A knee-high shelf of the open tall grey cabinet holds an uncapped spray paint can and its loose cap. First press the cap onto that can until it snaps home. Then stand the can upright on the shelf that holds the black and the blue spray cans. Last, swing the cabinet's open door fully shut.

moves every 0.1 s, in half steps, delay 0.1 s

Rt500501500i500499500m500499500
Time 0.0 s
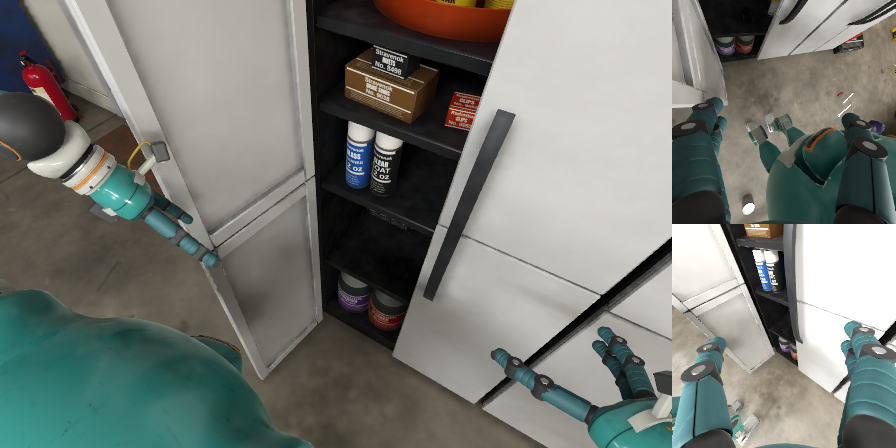C551 R571614291479543588598510518126t500425646i512574647m488574647e557646199 L448610330553585499559463428126t500575645i512426647m488426647e343566346

R495510510t500509500i500491500m500491500 L505490490491498498500
R486524525502502499500t500512500i500488500m500488500 L514474475477494494500
R481540543504504501500t500511500i500489500m500489500 L524456460463490488500
R473554558506504500500t500505501i500497501m500497501 L533442447452488485500
R468558568506504498500t500498500i500498500m500498500 L539430441441486484500
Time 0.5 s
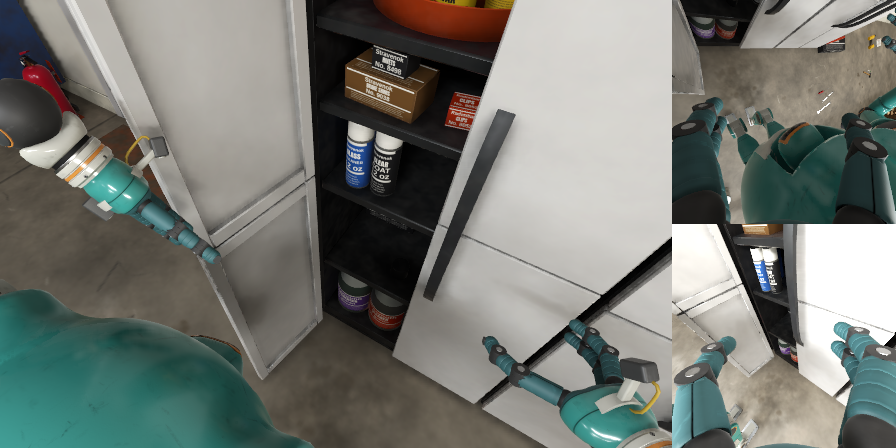C551 R568620298481541589598510517107t500437646i512561647m488561647e555649200 L451603323559580486559446441126t500575645i512426647m488426647e344565346

R465558575504504499500t500499499 L546420435434484482500
R465556579504504501500t500501499 L552414435430484483500
R463554581t500507500i500497500m500497500e490538545 L556410440429484483500
R461548582502504501500t500517502i500488501m500488501e494536552 L560412449429482485500e532490518
R460544584t500505501i500497500m500497500e496534557 L566410456429480485500e539490520
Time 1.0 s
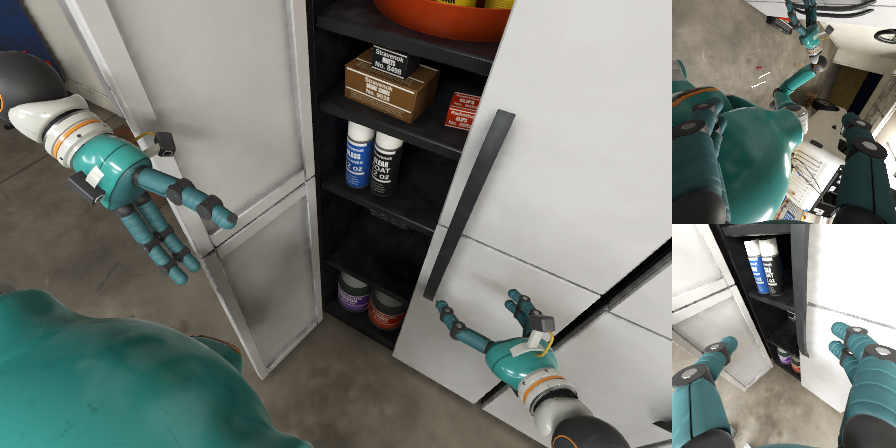C551 R559636319483538591599510514102t500440646i512559647m488559647e551659209 L465580305573550454554416495126t500575645i512426647m488426647e349562347

R456540584502504499500t500496499i500503499m500503499 L569408465427478486500
R452534585502504499500i500507499m500507499 L571406473426476488500
R445530583500506500500 L566408485424472489500
R442524579500508500500 L555412495424470489500
R437516579499510498500t500499500 L537416506426468488500
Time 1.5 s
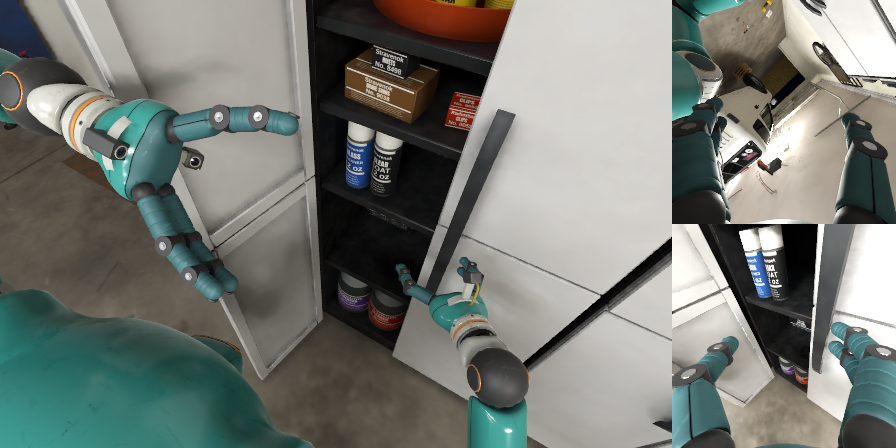C551 R545646342487537592599510510104t500439646i512560647m488560647e549668227 L484554298588507453539432562126t500575645i512426647m488426647e361556351

R435510579499512498500 L520422517428466488500
R443502585499516496500 L503428526428464488500
R458494591498520494500 L489434534428462490500
R470486596498522494500 L474440541427462492500
R479484592496524495500 L459448545429462491500
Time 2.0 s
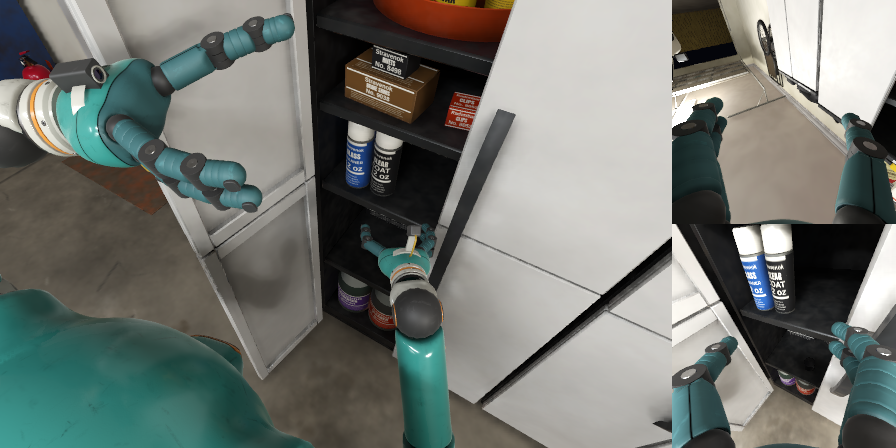C551 R531647366502538593600507496105t500438646i512560647m488560647e538676255 L486533305597478490508488599126t500575645i512426647m488426647e364550347

R485482584496526493500 L439462547427464492500
R488482572496524493500 L420476548426464494500
R489484557498518494500 L402492549426466496500e441520477
R491488542499514496500 L391506548429470498500e435536485
R495494526499510498500 L388522545435476498500e432550488
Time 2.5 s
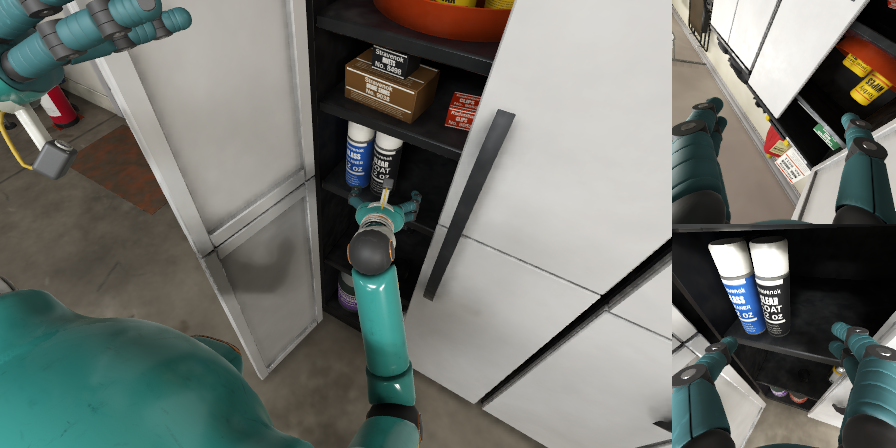C551 R527643385522540589597501476105t500438646i512560647m488560647e527672281 L466527319592483536478553582126t500575645i512426647m488426647e352549338

L389532542439480497500
L391542542443482498500
L395546539445484497500
R500500500 L397554540447488497500
L400562542449490498500
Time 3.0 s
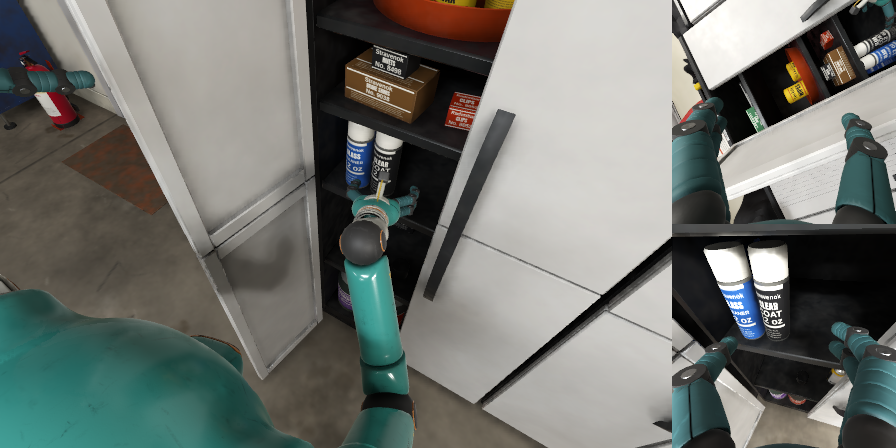C551 R527642387525540588596500473105t500438646i512560647m488560647e524671284 L436537331584506554470588538126t500575645i512426647m488426647e333567335

L405570544451490497500
L413574544451492495500e455608475
L422582548451494495500e461610466
L430590552453494495500e469608459
L439596555455494494500
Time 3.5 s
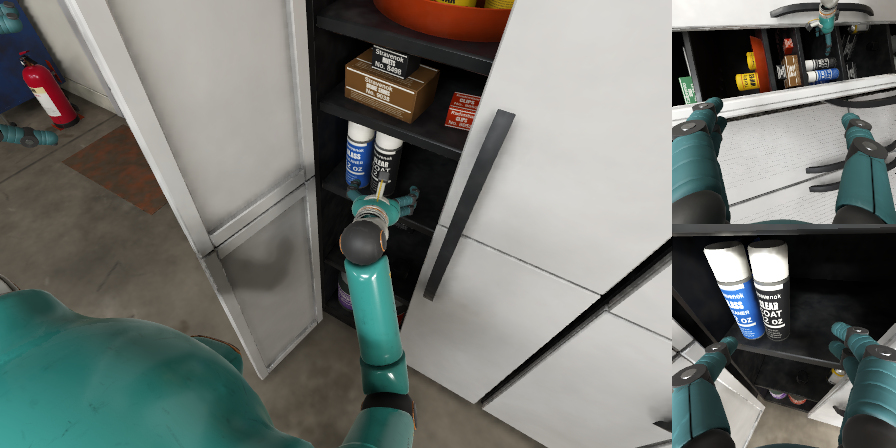C551 R527642388525540588596500473105t500438646i512560647m488560647e525671284 L412558343581527552473596493126t500575645i512426647m488426647e320596330

L452602556455496496500
L462606557455498496500
L471608556457498496500
L479610558459498495500
L486612558461498495500
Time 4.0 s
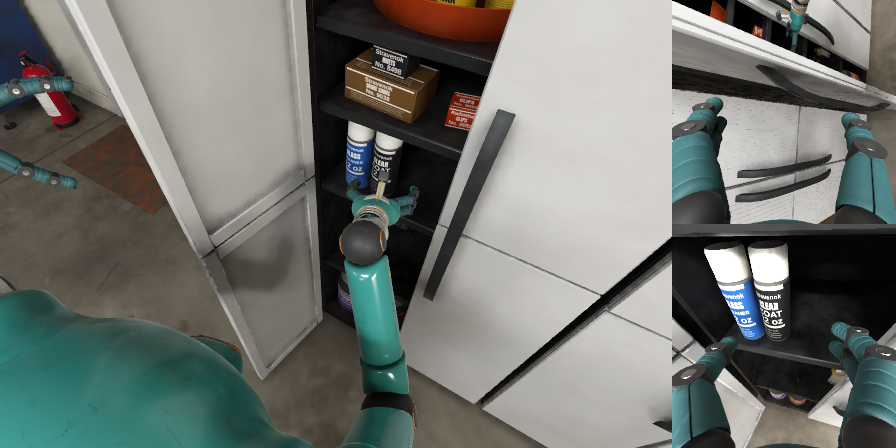C551 R527642388525540588596500473105t500438646i512560647m488560647e525671284 L401586359581542540478586454126t500575645i512426647m488426647e317622317

L492606552463498496500
L497598547466498497500
L502584541470498498500
L504570536477498500500
L504558528482498501500
